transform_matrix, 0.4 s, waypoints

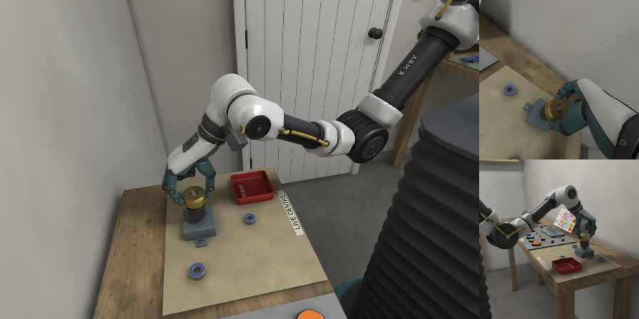R 566 -306 104, 0 0 -100, 96 -27 0, 42, tips 15 18 124, 24 75 125, 6 75 125, -10 40 62, -21 39 56. Base. Camera 659 123 492, -35 -73 -58, -88 47 -5
matrix: 0.266 0.964 0.000 0.566 0.964 -0.266 -0.001 -0.306 -0.001 0.000 -1.000 0.104; gripper: 0.042; thumb: 0.015 0.018 0.124; index: 0.024 0.075 0.125; middle: 0.006 0.075 0.125; ring: -0.010 0.040 0.062; little: -0.021 0.039 0.056
base: 0.000 0.000 0.000

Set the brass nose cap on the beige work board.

matrix: 0.266 0.964 0.001 0.566 0.964 -0.266 0.000 -0.306 0.000 0.001 -1.000 0.110; gripper: 0.027; thumb: 0.018 0.054 0.113; index: 0.022 0.056 0.121; middle: 0.006 0.056 0.119; ring: -0.010 0.040 0.058; little: -0.021 0.039 0.053
